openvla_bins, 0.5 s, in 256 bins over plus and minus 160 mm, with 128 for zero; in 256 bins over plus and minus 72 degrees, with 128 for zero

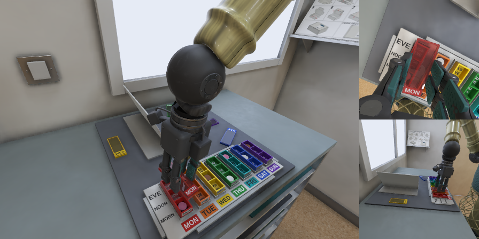R -2 123 387, -11 82 56, 73 -31 60, 35. Base. Camera 398, 4 -85 -53

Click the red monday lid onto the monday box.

123 148 129 124 142 132 65 128 128 128
